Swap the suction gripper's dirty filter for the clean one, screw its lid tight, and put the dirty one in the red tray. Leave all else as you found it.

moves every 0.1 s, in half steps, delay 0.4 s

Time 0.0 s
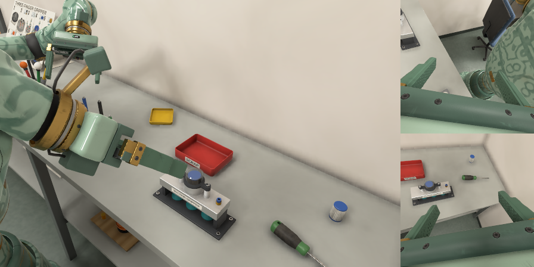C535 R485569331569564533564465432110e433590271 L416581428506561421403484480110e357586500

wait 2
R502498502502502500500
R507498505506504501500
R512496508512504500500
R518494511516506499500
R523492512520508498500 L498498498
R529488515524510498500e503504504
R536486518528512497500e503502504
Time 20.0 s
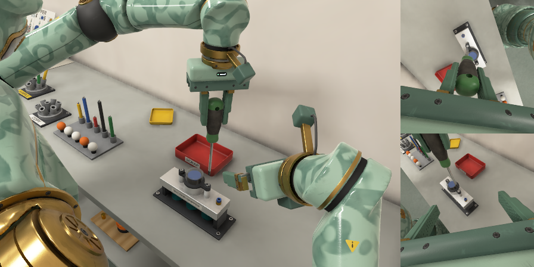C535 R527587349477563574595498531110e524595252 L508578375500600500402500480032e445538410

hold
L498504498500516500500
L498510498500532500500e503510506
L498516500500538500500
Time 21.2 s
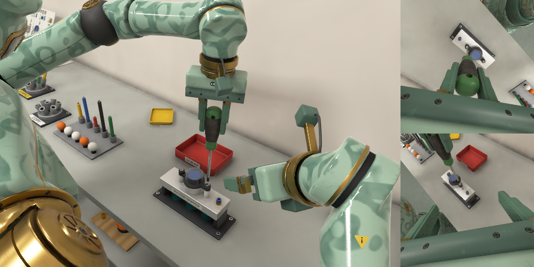C535 R527587347476566571595500532110e524594251 L507583375500600500403500526032e445540412

hold
L500500500500502500500
hold
hold
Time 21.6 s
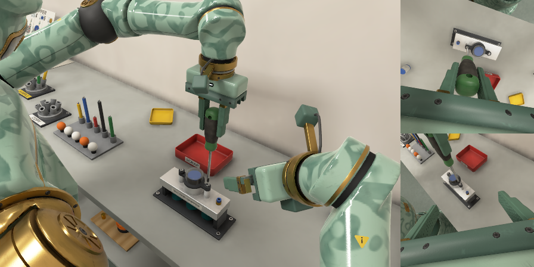C535 R527587347476566571595500532110e524594251 L507583375500600500423500564032e445539412

L498506500
L500512502
L500516502
L498516500
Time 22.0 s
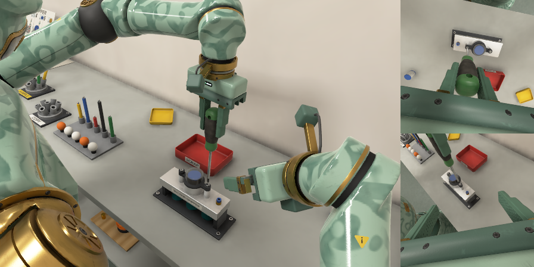C535 R527587347476566571595500532110e524594251 L507583375500600500424500565032e445539412

L498510498
hold
L500508500
hold
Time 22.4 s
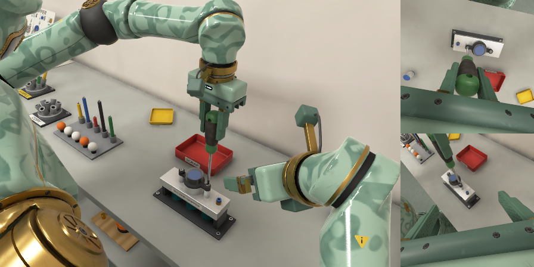C535 R527587347476566571595500532110e524594251 L507586375500600500424500565032e445540413

L500508500498492500500
L500508500498454500500e505516505
L500508500500412500500e507516503
L498508500500392500500e507520505
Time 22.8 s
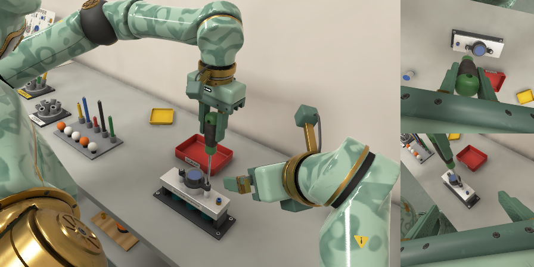C535 R526587347476566571595500532110e524594251 L507586375501600501424500565032e445540413

L498508500500386500500e505520505
L498508500498386500500
L498508500498388500500
L498508500500388500500
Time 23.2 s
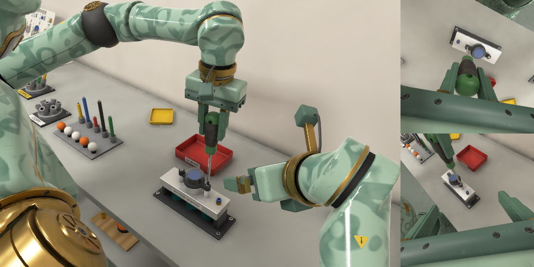C535 R526587346476566571595500532110e524594251 L507586375501600501401500517032e446543413

L498508500500386500500
L498508500498388500500
L500508498498386500500e508526501
L500508498500386500500e508528501
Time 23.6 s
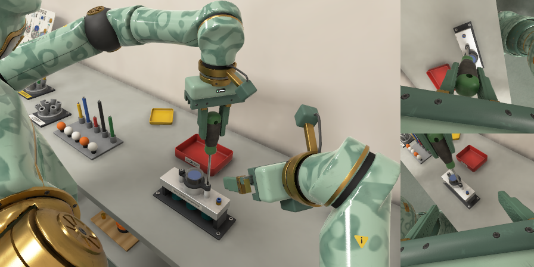C535 R526587347476566571595500532110e524594251 L507586375501600500415501447032e446545414

L500508498500388500500
L500508500498388500500
L500506500498386500500
L500506500498386500500
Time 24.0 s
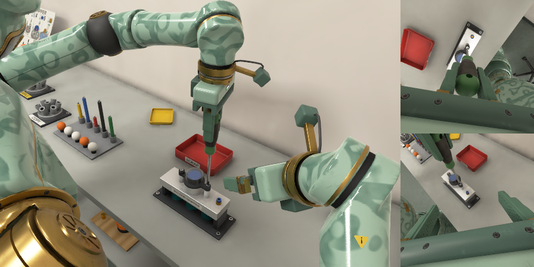C535 R526587347476566571595500532110e524594251 L507586375500600501494501400032e448548414

L500506498498386500500
L500506498500386500500e502512500
L500506500500388498500e500504502
L500506500498388498500e499500504
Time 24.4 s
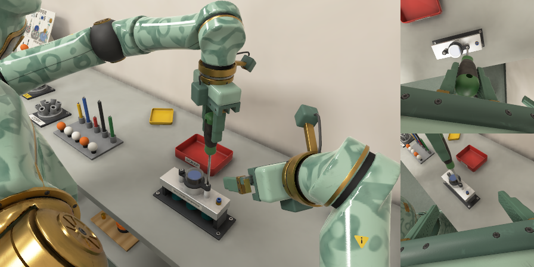C535 R526587347476566571595500532110e524594251 L507586375500600500570500428032e449551414

L500506500498388500500
L502506500500386500500e500506500
L502506500500392500500e498498500
L500502500500422500500
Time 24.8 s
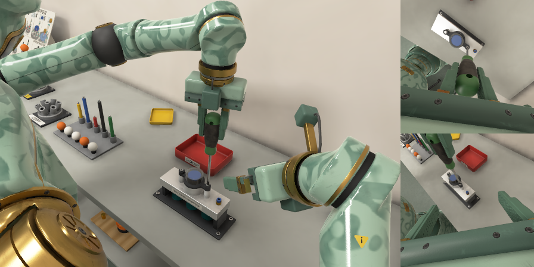C535 R526587347476566571595500532110e524594251 L507586375500600500600500494032e449552414

L500498502500458500500
L500492502500492500500
L498486500500520500500
L498488498500560500500
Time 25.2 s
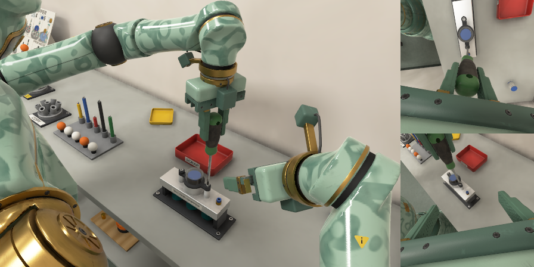C535 R526587347476566571595500532110e524594251 L507586375501600500572500570032e449552414

L498494498500594500500
L498498500500608500500
L498498500500612502500
L498498500500612500500
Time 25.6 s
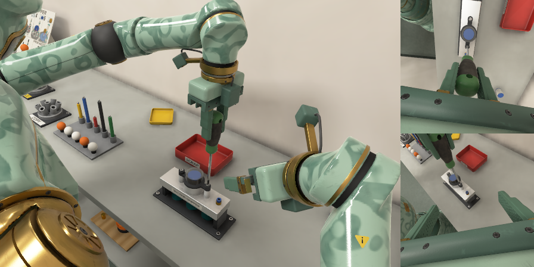C535 R527587347476566571595500532110e524594251 L507584375500600500582500558031e448549413

L498498500500610500500
L498498502500612500500e496490501
L498498500500610500500
L498498500500610500500
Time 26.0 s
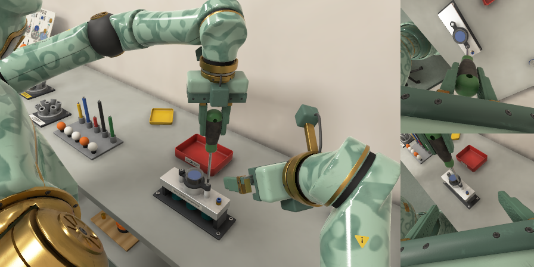C535 R527587347476566571595500532110e524594251 L507584375500600500598500479031e447545413

L498498500500612500500
L498500500500612500500
L500500500500610500500
L500498500500610500500
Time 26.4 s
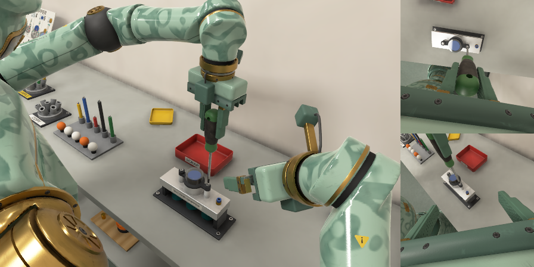C535 R527587347476566571595500532110e524594251 L507584375500600500550500413031e446543413

L500498500500612500500e500496498
L498498500500612500500
L498498500500610500500
L500498500500610500500
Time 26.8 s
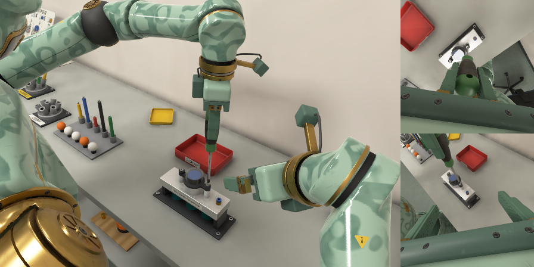C535 R527587347476566571595500532110e524594251 L507584375500600500470500405031e445540412

L500498500500612502500
L500498500500614502500
L500498500500612500500
L500498500500612500500
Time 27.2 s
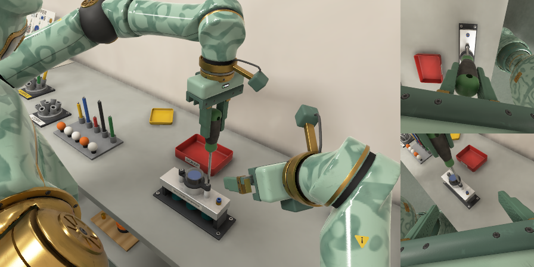C535 R527587347476566571595500532110e524594251 L507584376500600500414500450031e445538412

L500498500500604500500
L498500498500564500500
L498500498500522500500
hold
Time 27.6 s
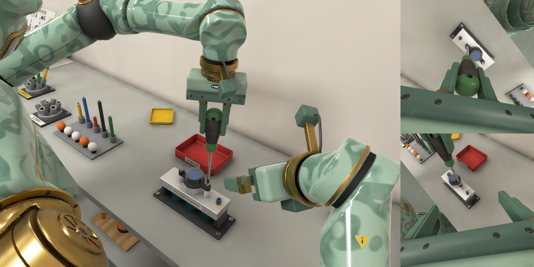C535 R527587347476566571595500532110e524594251 L508584376500600500409500541031e444536411

hold
L500508500
L500518500500492500500
L498514502500454500500e504516509
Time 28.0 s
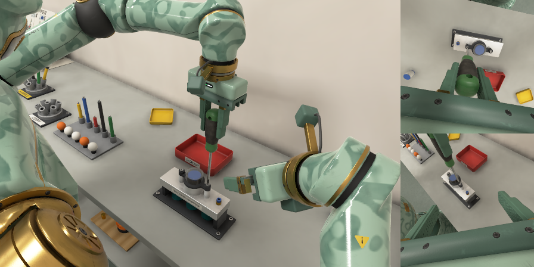C535 R527587347476566571595500532110e524594251 L508584376500600500424500565031e444536411

L498506500500412500500e503516508
L498506500500392500500
L498506500500388500500
L498506500498388500500
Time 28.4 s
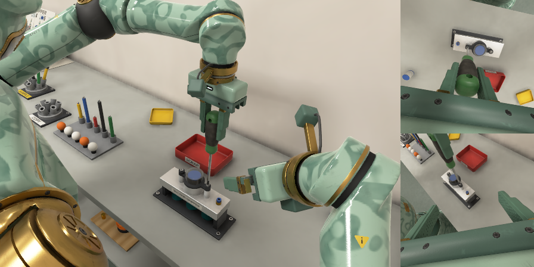C535 R527587347476566571595500532110e524594251 L508586376500600500420500560032e444538412

L498506500500386500500
L498506498500388500500
L498506498500388500500
L498506498500386500500e505516505
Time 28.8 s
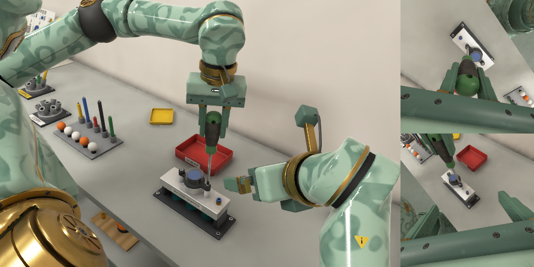C535 R527587347476566571595500532110e524594252 L507586376500600501401500486032e445539412

L498506500498388500500
L498506498498388500500
L498506498500388500500
L500506498500388500500e509522503
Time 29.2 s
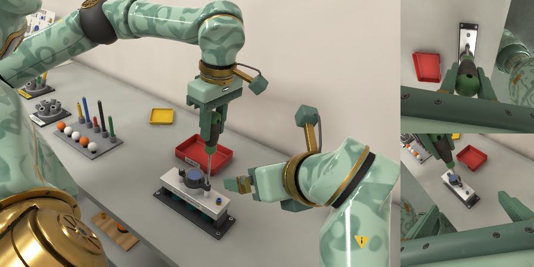C535 R526587347476566571595500532110e524594251 L507586376500600501445501417031e445541413

L500506498500386500500
L500506498500386500500
L500506500498386498500
L500506500498386498500
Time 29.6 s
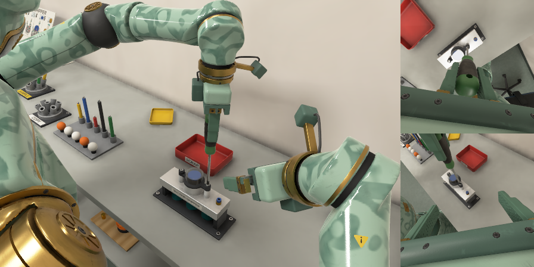C535 R527587347476566571595500532110e524594251 L507586375500600500524500403031e446543414

L502506500500388500500
L502506500500388500500
L502506500500386500500
L500504500500386498500e507528503
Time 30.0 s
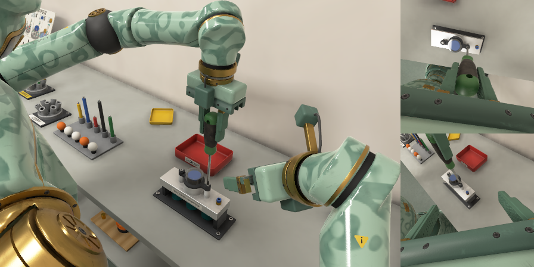C535 R526587347476566571595500532110e524594251 L507586375500600500593500463031e447546414

L500504500500392498500
L500500500498422498500
L500496500498458500500
L500490500498492500500
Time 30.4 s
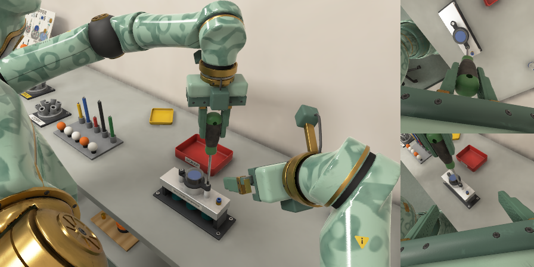C535 R526587347476566571595500532110e524594251 L507586375500600500594500535032e448550414

L500486500500522500500
L498490500500560500500
L498494498500594500500
L498498500500608500500
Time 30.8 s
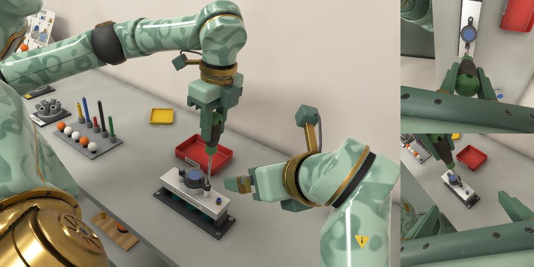C535 R527587347476566571595500532110e524594252 L508585375500600500567500574031e449551413

L498498500500610500500
L496498501500610500500
L496498501500610500500
L498498500500612500500e498488498
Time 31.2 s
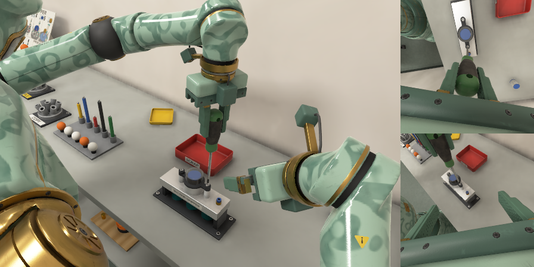C535 R527587347476566571595500532110e524594252 L507584375500600500595500531031e448547413

L498498500500612500500
L498498500500610500500
L498498502500610500500
L500498500500610500500
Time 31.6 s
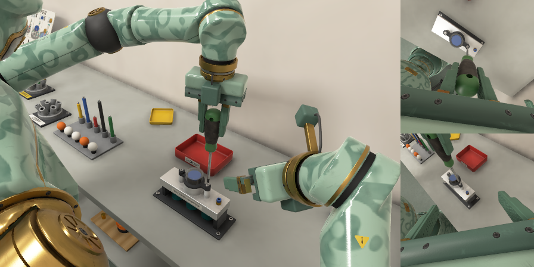C535 R527587347476566571595500532110e524594251 L507584375500600500587500450031e446544413

L500498500500610500500
L498498500500612500500e502496498
L498498502500612500500
L500500502500610500500
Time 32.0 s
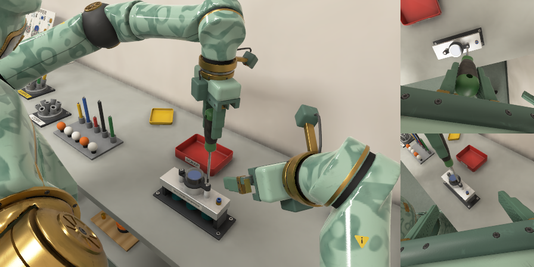C535 R527587347476566571595500532110e524594251 L507584376500600500510500401031e445541413

L500498500500612500500
L500498500500612500500
L500498500500610500500
L500498500500610500500
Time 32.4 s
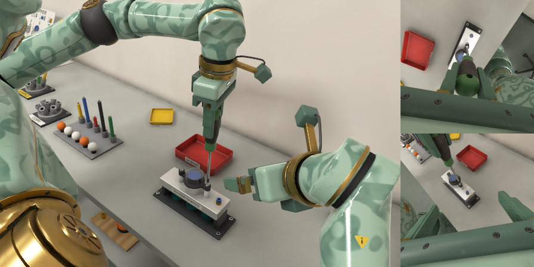C535 R527587347476566571595500532110e524594251 L507584376500600500433500426031e445539413

L500500500500612502500
L500498498500612502500
L500498498500602500500
L500498500500566498500
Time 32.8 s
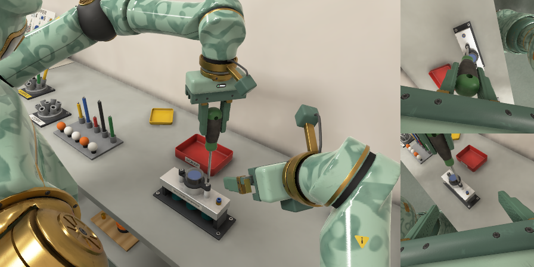C535 R527587347476566571595500532110e524594251 L508584376500600500401500489031e444537412

hold
hold
hold
L498510498
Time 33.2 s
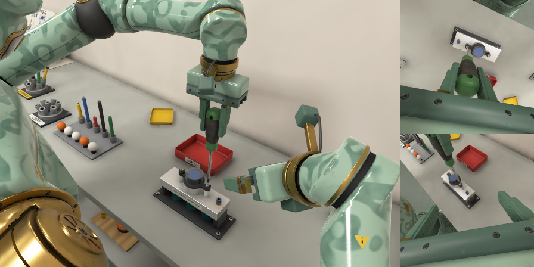C535 R527587347476566571595500532110e524594251 L508584376500600500423500564031e444536411

L496520499500492500500
L498516498500454500500e505516507
L498506498500412500500e509514503
L500506500500392502500
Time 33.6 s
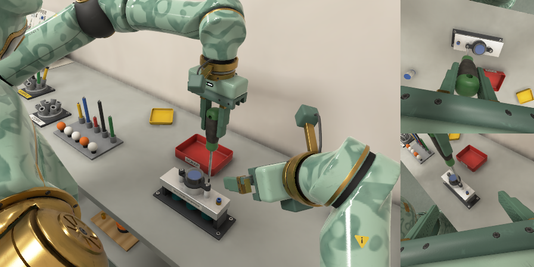C535 R527587347476566571595500532110e524594251 L508585376500600500424500565031e444536411

L498506500498388500500
L498506500500388500500
L498506500500388500500
L500506500500386500500
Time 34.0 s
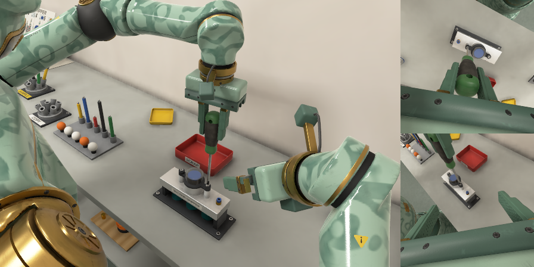C535 R526587347476566571595500532110e524594251 L507586375501600501404501527032e445538412

L500506498500386500500e505520505
L500506500500386500500
L498506500498388500500
L498506500498388498500
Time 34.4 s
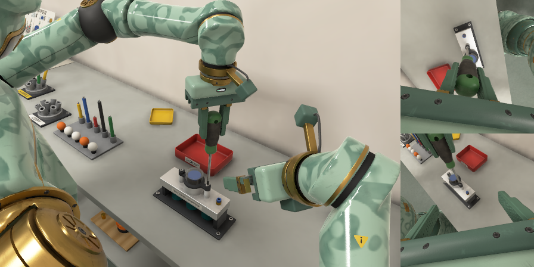C535 R526587347476566571595500532110e524594251 L507586376500600501415501447031e445539413

L500506498500388500500
L500506498500386500500
L500506498500388500500
L500506500500388498500
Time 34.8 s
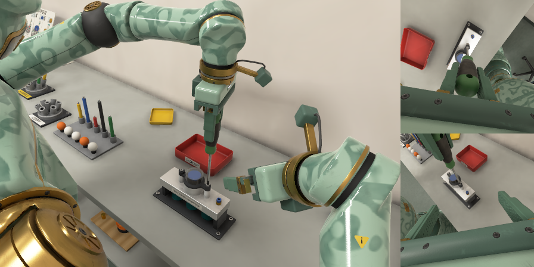C535 R526587347476566571595500532110e524594251 L507586376500600500483500401031e446542413

L500506500498388498500e507522507
L500506500500388500500
L502506500500386500500
L500506500500386498500
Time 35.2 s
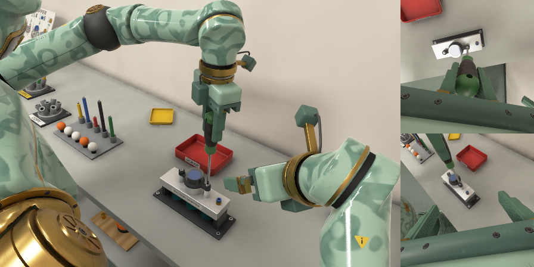C535 R526587347476566571595500532110e524594251 L507586375500600500570500428031e446544413

L500506500500388498500e505526505
L500506502498388498500
L502504502498392500500
L500502500500422500500
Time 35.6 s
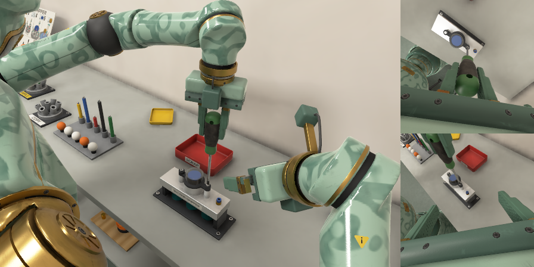C535 R526587347476566571595500532110e524594251 L507586375500600500600500494031e447547414

L500498500500458498500
L500490500500490498500
L500484500500520500500
L498488500500560500500
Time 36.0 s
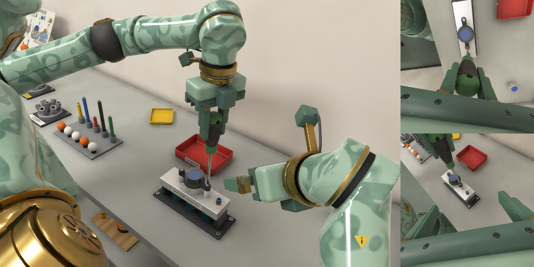C535 R527587347476566571595500532110e524594251 L507586375499600500575501566031e449551414

L498496500500594500500
L498500500500610500500
L500498500500612500500e496486499
L498498500500612500500
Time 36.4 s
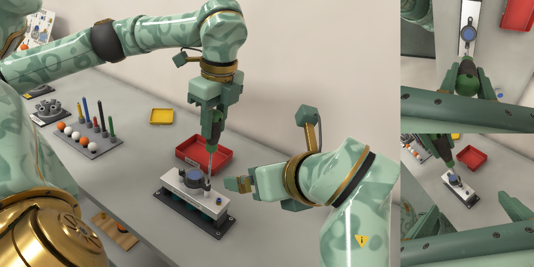C535 R527587347476566571595500532110e524594251 L507584375500600500581500558031e448549413

L498498500500610500500
L498498500500612500500
L498498500500610500500
L500498500500612500500e498492498
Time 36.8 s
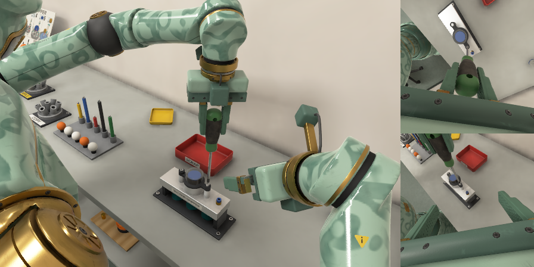C535 R527587347476566571595500532110e524594251 L507584375500600500598500479031e447545413

L500498498500612500500
L498498498500610500500
L498498500500610500500
L498498500500610500500
